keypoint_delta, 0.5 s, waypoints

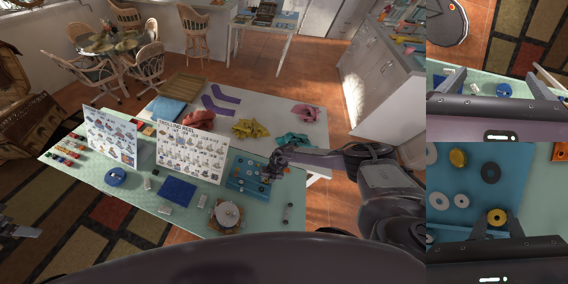R 310 830 358, 0 100 0, 99 0 -16, 35. L -559 494 68, 0 100 0, -98 0 20, 110. Base. Camera 850, 0 79 61, 100 0 0

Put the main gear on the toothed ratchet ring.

R499478499505499499496499501 L500500500499500500499500499 B500500500
